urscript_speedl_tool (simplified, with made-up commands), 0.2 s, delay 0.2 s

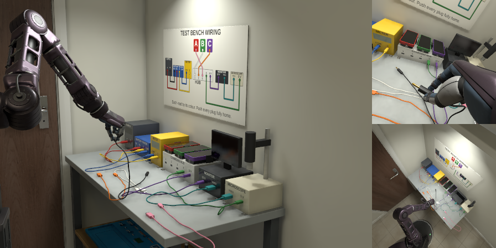R -247 331 1465, -6 95 30, 98 0 19, 1, tips 14 29 105, 14 47 107, 5 38 53, -8 36 48, -18 35 43. Base. Camera 523, 0 19 98, 100 0 0

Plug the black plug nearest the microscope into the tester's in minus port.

speedl(in_tool([-0.006, 0.001, -0.005, 0.00, 0.00, 0.00]), a=5)
rq_move(255)
set_thumb([0.000, 0.000, 0.000])
set_index([0.000, 0.000, 0.000])
set_middle([0.000, 0.000, 0.000])
set_ring([0.000, 0.000, 0.000])
set_little([0.000, 0.000, 0.000])
set_base([0.023, 0.000, 0.00])
